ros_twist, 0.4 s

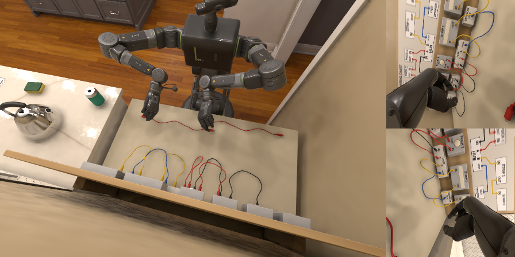R 500 -238 148, 41 -52 -75, 88 43 19, 8, tips 15 30 124, 16 64 125, 6 43 74, -10 40 66, -21 39 60. L 486 98 142, 47 52 -71, -88 38 -30, 9, tips 15 -29 125, 16 -64 126, 6 -43 74, -10 -40 66, -21 -39 60. Base. Camera 882 144 1013, -39 -13 -91, -24 97 -4

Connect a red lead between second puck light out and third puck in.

right_twist: {linear: {x: -0.091, y: -0.122, z: -0.122}, angular: {x: -0.14, y: 0.11, z: -0.59}}
right_gripper: {position: 0.008}
right_thumb: {thumb_x: 0.000, thumb_y: 0.000, thumb_z: 0.000}
right_index: {index_x: 0.000, index_y: 0.000, index_z: 0.000}
right_middle: {middle_x: 0.000, middle_y: 0.000, middle_z: 0.000}
right_ring: {ring_x: 0.000, ring_y: 0.000, ring_z: 0.000}
right_little: {little_x: 0.000, little_y: 0.000, little_z: 0.000}
left_twist: {linear: {x: -0.075, y: -0.008, z: -0.118}, angular: {x: 0.14, y: 0.25, z: 0.60}}
left_gripper: {position: 0.009}
left_thumb: {thumb_x: 0.000, thumb_y: 0.000, thumb_z: 0.000}
left_index: {index_x: 0.000, index_y: 0.000, index_z: 0.000}
left_middle: {middle_x: 0.000, middle_y: 0.000, middle_z: 0.000}
left_ring: {ring_x: 0.000, ring_y: 0.000, ring_z: 0.000}
left_little: {little_x: 0.000, little_y: 0.000, little_z: 0.000}
cmd_vel: {linear: {x: 0.000, y: 0.000}, angular: {z: 0.000}}
